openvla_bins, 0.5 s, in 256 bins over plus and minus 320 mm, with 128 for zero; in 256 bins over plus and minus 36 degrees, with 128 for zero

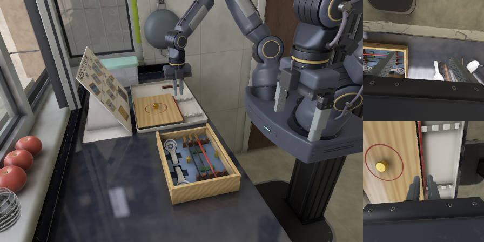R -14 -126 1086, 4 85 52, 97 -15 18, 14. L 242 -4 527, 4 85 52, 23 50 -84, 110. Base. Camera 557, -4 -85 -52

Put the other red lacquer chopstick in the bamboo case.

123 127 153 128 128 128 33 128 128 128 128 128 128 255 128 128 128
